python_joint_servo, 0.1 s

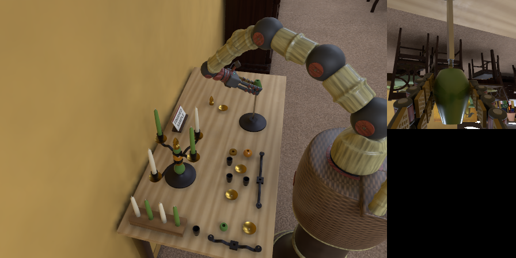R joints 28 60 14 65 -46 86 -35, 471 -453 253, -75 -41 -51, 49 -87 -2, 49. Torso joints 414. Base. Camera 291 799 1177, 28 -66 -70, -94 -35 -5
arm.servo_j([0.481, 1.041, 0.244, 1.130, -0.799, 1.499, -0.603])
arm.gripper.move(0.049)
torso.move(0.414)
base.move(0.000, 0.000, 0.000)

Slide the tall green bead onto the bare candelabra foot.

arm.servo_j([0.481, 1.053, 0.244, 1.122, -0.801, 1.495, -0.600])
arm.gripper.move(0.045)
